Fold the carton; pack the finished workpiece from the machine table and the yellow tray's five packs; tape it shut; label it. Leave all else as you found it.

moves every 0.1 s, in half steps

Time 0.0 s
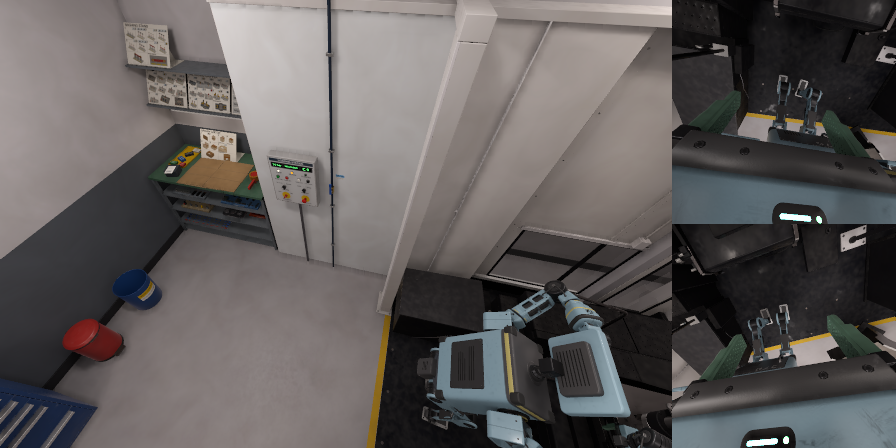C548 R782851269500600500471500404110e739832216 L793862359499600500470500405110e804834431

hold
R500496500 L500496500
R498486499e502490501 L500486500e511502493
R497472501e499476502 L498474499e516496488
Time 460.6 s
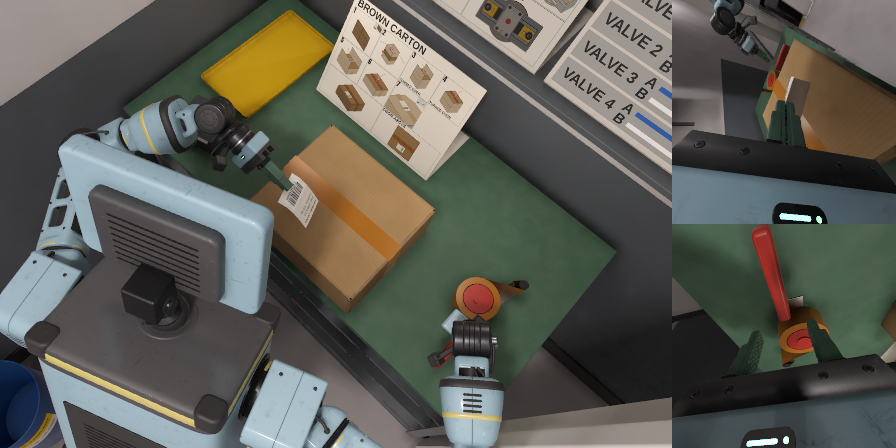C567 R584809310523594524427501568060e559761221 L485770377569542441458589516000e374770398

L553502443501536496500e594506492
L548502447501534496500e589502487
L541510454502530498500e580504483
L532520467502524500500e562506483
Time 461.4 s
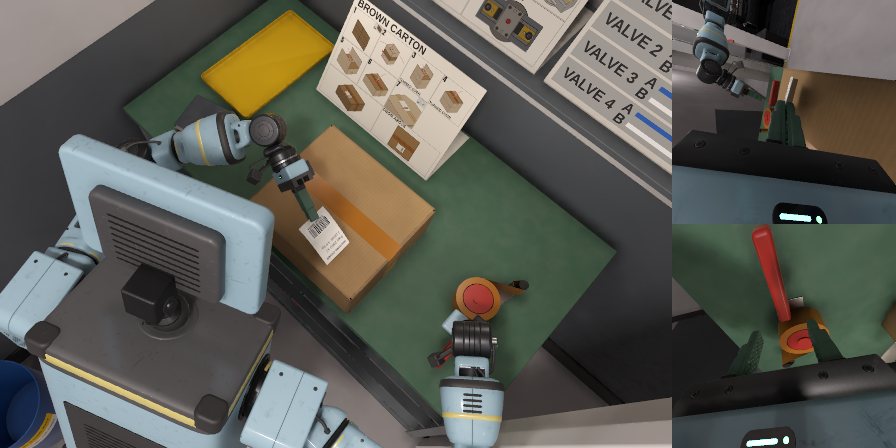C567 R584809310523594524427500568060e559761221 L497779364545545423466589532000e398774394

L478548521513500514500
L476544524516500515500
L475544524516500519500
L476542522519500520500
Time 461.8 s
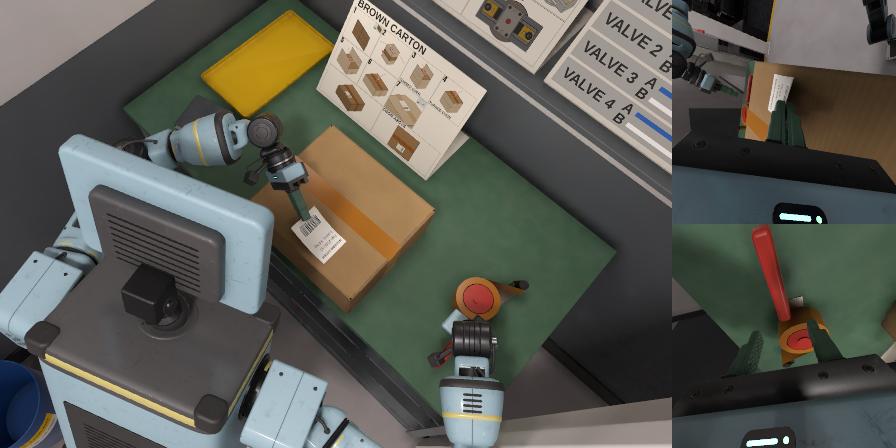C567 R584809310523594524427500568060e559761221 L493788368540556428458582540000e395773395

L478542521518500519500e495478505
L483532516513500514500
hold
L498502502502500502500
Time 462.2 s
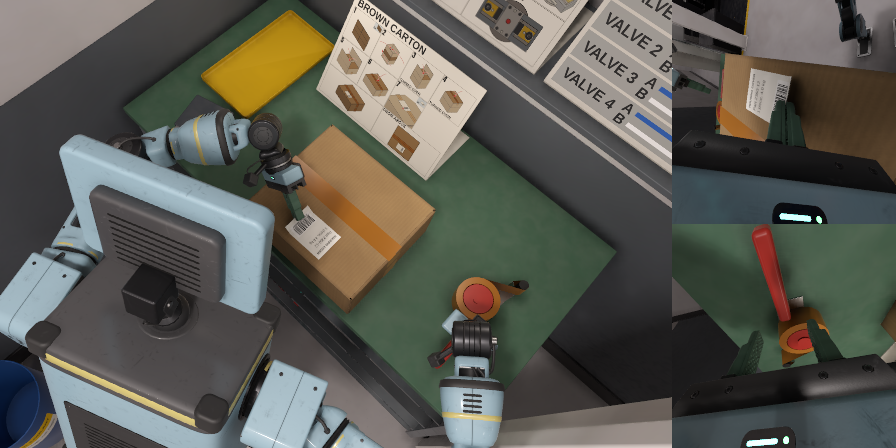C567 R584809310523594524427500568060e559762221 L488796372533568434449571548000e395770396

hold
hold
L500500500500500500512
hold
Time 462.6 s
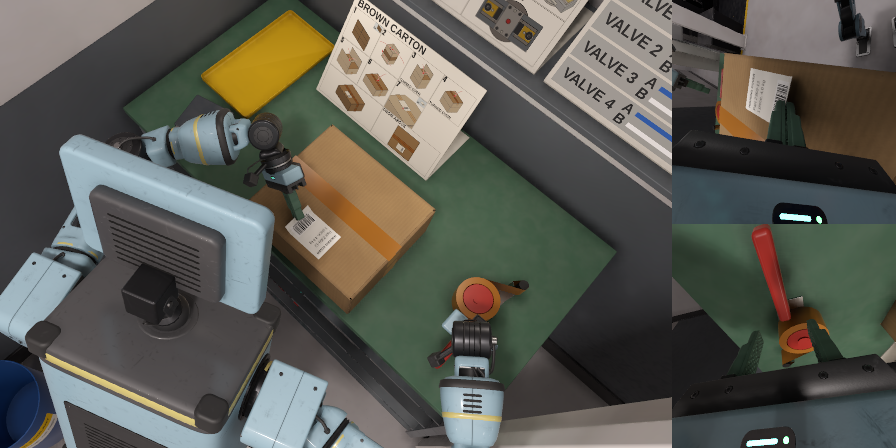C567 R584809310523594524427500568060e559762221 L489796372533568435449571548001e395770396

hold
L497506503500500502500
L492502508
L481498516503500503500
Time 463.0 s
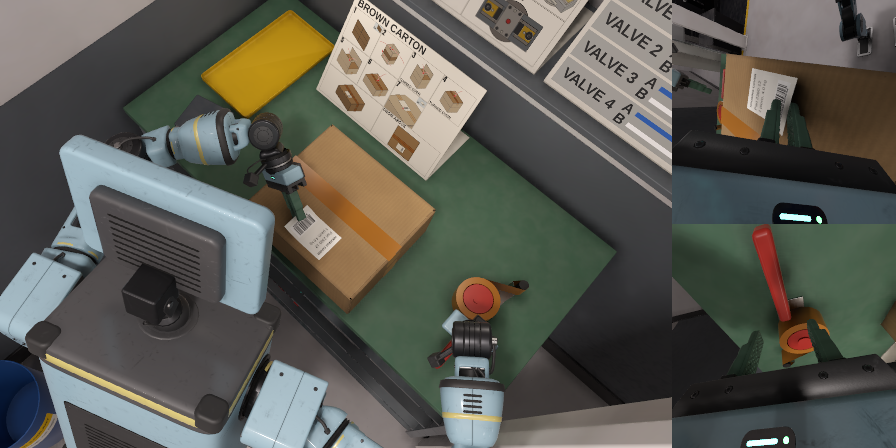C567 R585809310523594524427500568060e559762221 L489795372533568434449571548011e395770396

L475494524503500505500
L475490524503500505500
L492484508509498504488
L519474484520492506500
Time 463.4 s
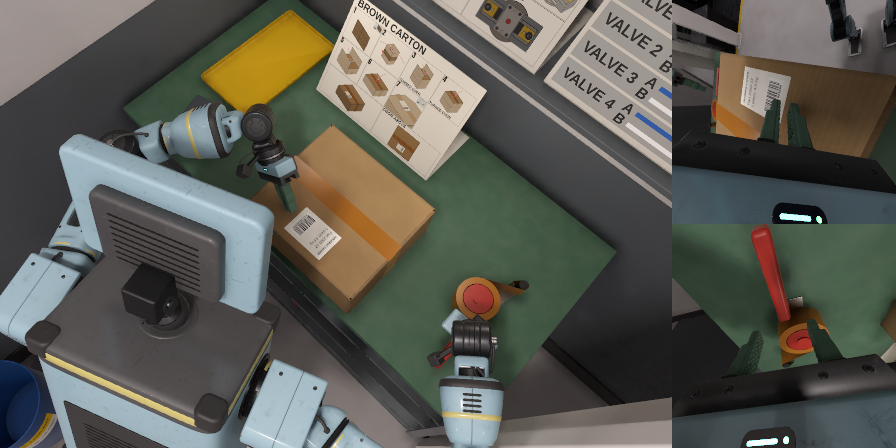C567 R584809310523594524427501568060e559762221 L484793376531571437446568550004e392767397

L541472462526488507500e529444494
L549480454528488506500e538440488
L551494454528490506500
L551508452526490505500
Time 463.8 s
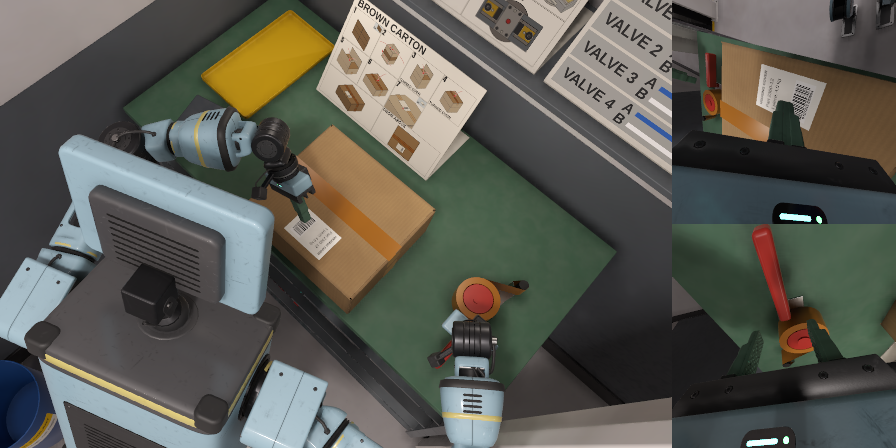C567 R584809310523594524427500568060e559761221 L494789367532584456439554558000e400756394

L548520455523490503500
L539526463519494502500
L529532473513496503500
L517536486e520498489
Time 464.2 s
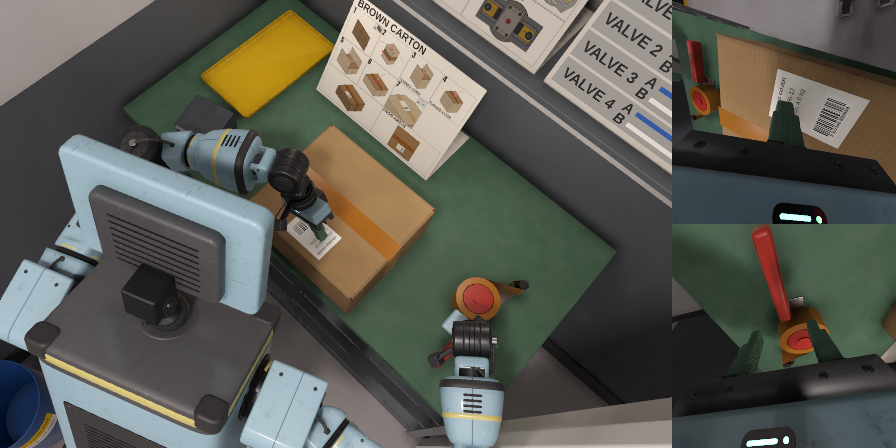C567 R584809310523594524427500568060e559761221 L502794360531590469435544562000e409753390

L500528502504498499500e498506502
L478514521e474508514
L461510535e461506519
L451510546e455506520
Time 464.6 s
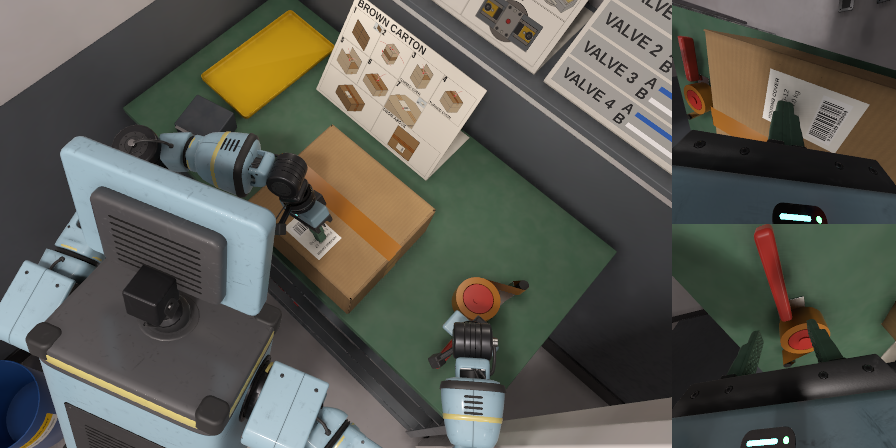C567 R585809309523594524427500568060e559761221 L500797361533590471434543562000e406753392

R497500503500500500500 L451512547e455504518
R498500502 L453512547
L453512547
L452512545
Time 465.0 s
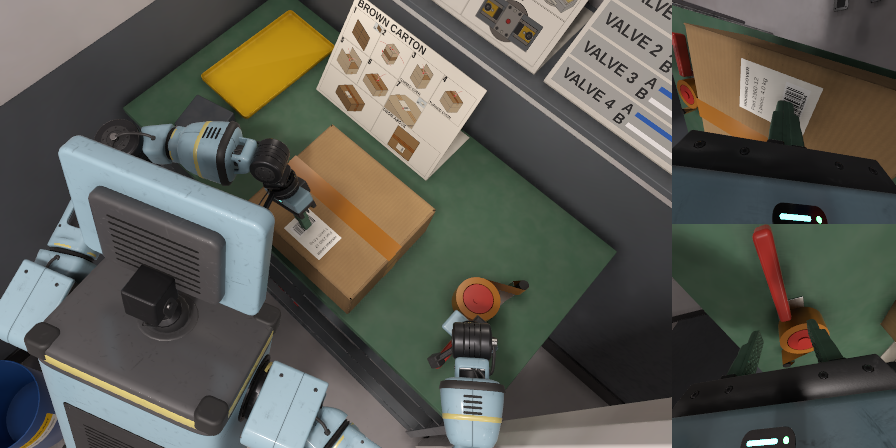C567 R584809309523594525427500568060e559761220 L492797369533590471435544561000e397754395

L459512540
hold
L488512513
L493510508
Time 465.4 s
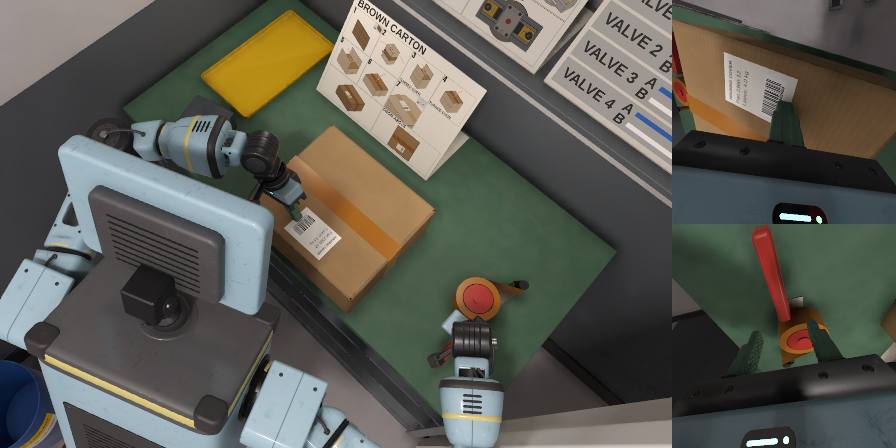C567 R584809310523594524427500568060e559761221 L487798373533590471434544561000e392755396

L493510508501500504500
hold
hold
L487474515
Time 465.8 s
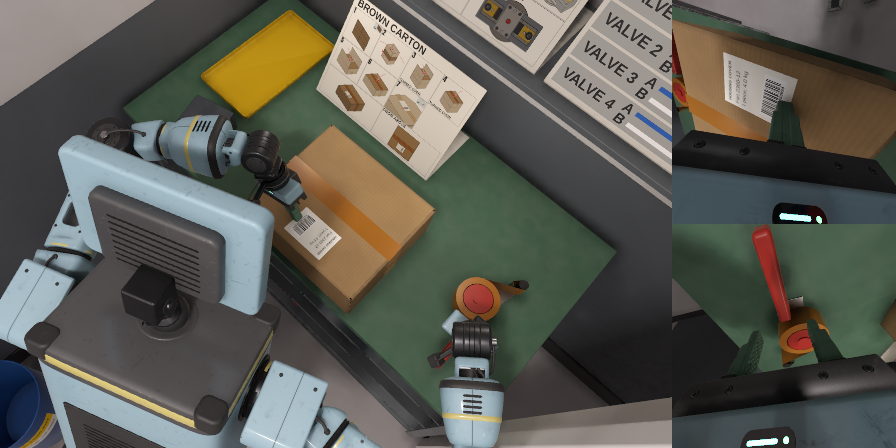C567 R584809309523594524427500568060e559761221 L487798373532590471434544561000e392755396

L476438524500500502540e480466500
L471420527500500498540e471458500
L469424525497500497540
L466426530495500495540
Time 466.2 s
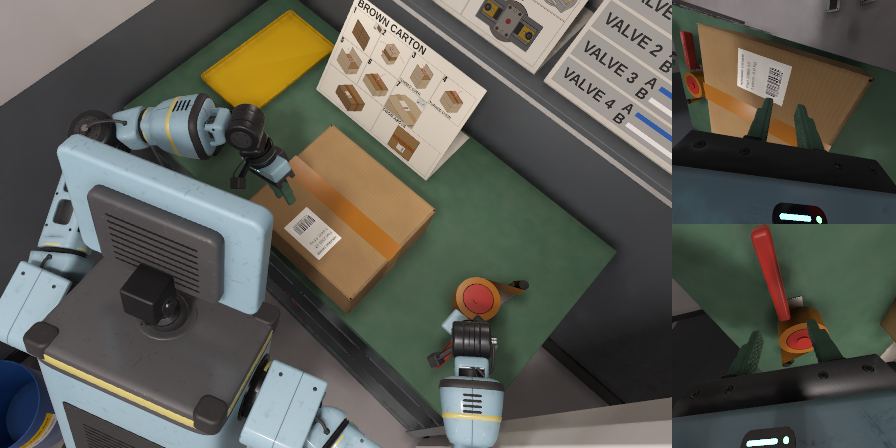C567 R584809310523594524427500568060e559761221 L481781379534589470435545561037e387748396

L461430535495502495530
L459430538495500495500
L463434535495500495500e469476501
L478460521
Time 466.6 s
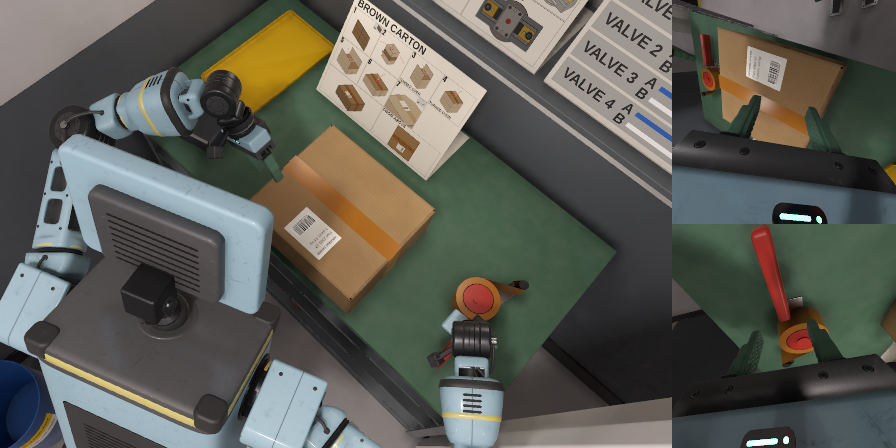C567 R584809310523594524427500568060e559761221 L472767387537587467437550559060e380744397

hold
hold
L500502500
hold
hold
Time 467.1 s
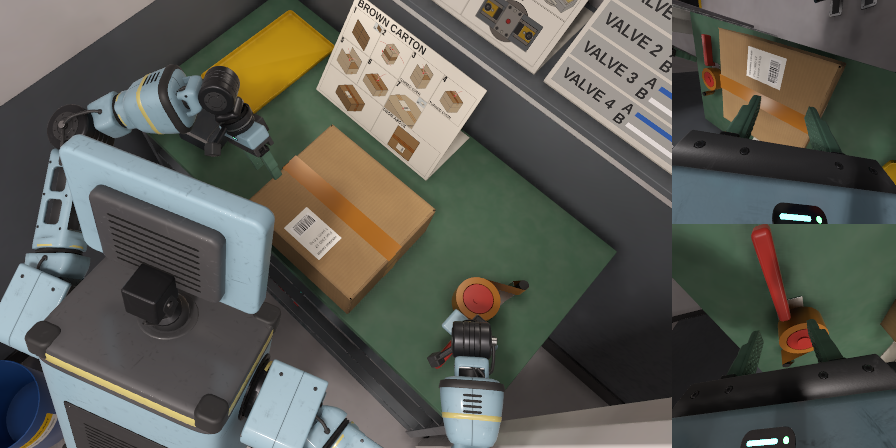C567 R584809310523594524427500568060e559762221 L472766387537587466437550559060e379743396

hold
L500502502
hold
hold
hold
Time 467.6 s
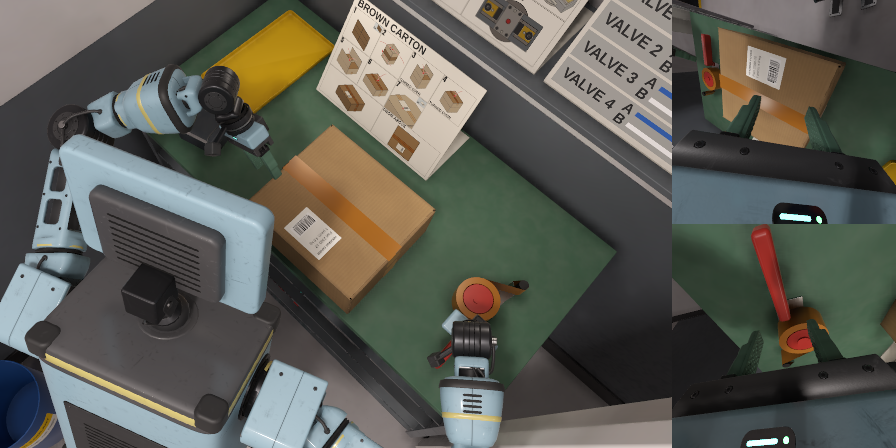C567 R584809310523594524427500568060e559762221 L472766387537587466437550559060e379744396

hold
hold
hold
hold
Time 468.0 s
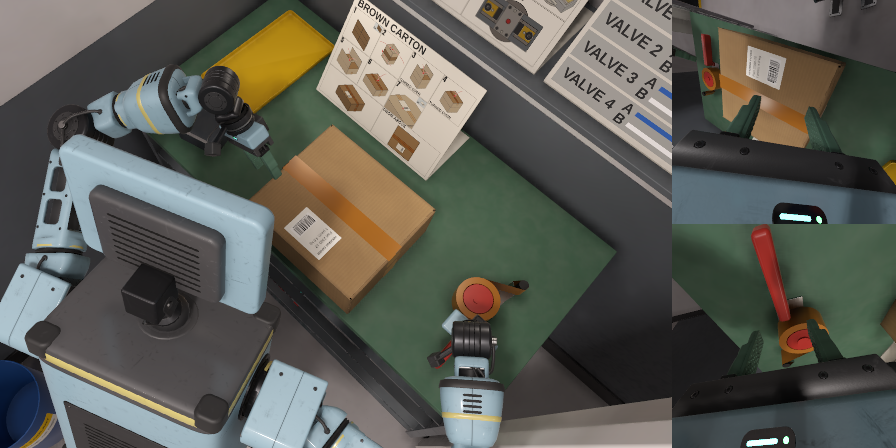C567 R584809310523594524427500568060e559762221 L472766387537587466437550559060e379744396

hold
hold
hold
hold
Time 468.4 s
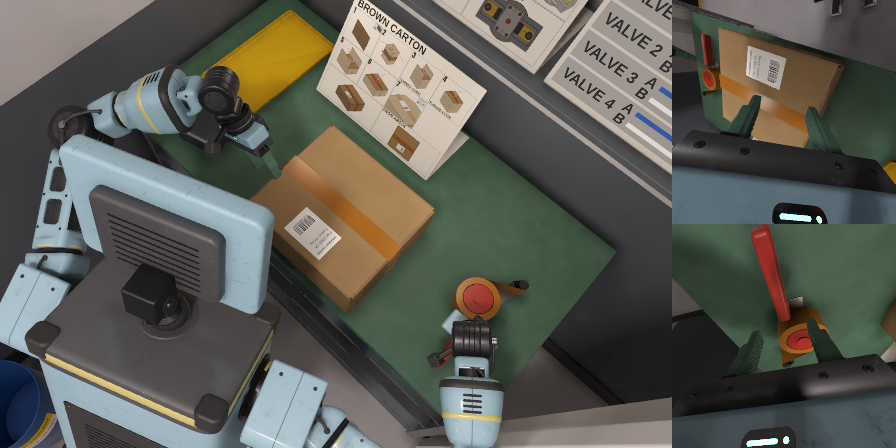C567 R584809310523594524427500568060e559762221 L472766387537587466437550559060e379744396

done
